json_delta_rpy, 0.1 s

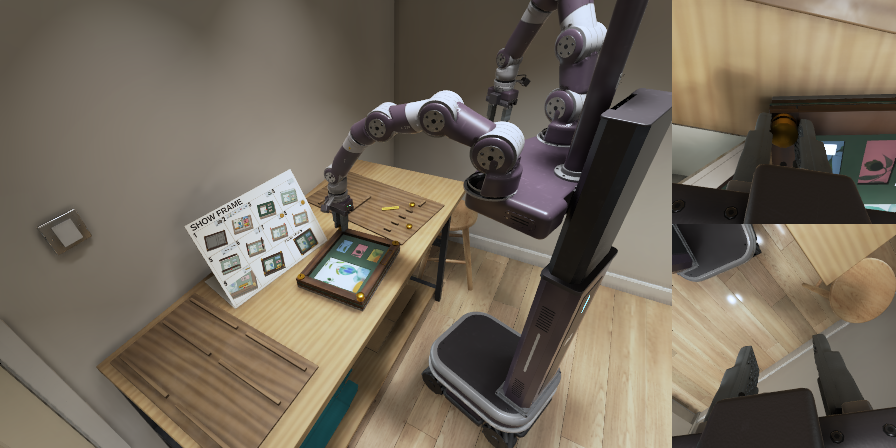R 314 -268 317, 1 0 -100, 98 -18 1, 50. L 526 335 60, 0 0 -100, -99 -16 0, 23. Base. Camera -336 969 870, 65 -46 -60, -63 -77 -9

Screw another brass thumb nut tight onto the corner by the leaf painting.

{"left": {"grip": 0.15}}
